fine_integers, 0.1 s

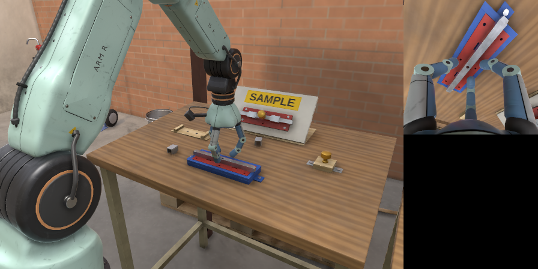R 447 -57 47, -2 0 -100, 100 -4 -2, 42, tips 0 -35 146, 23 14 146, -21 13 145. Base. Camera -238 -373 456, 79 44 -42, 47 -88 -5
44730,-5674,4738,-22462,-21685,235,4213,0,-3484,14635,2343,1438,14568,-2141,1265,14545,0,0,0

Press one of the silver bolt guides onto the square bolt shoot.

45532,-5939,7370,-22474,-22876,-395,3933,0,-2844,14648,2420,1457,14590,-2341,1360,14671,-5,-2,0
